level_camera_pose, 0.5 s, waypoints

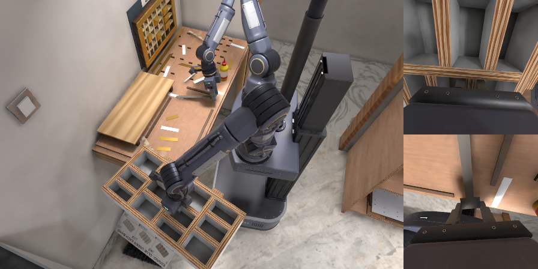R 51 1000 919, 21 95 -24, 19 20 96, 43. L -87 904 320, 0 100 0, 59 0 80, 18. Base. Camera 1879, -1 83 56, 100 2 0
R513750480521595476519520596043 L478726330500600500559500580018 B500500500

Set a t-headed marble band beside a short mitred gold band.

R518750493528594484490520597033 L478725330499600501560500580000 B501500500
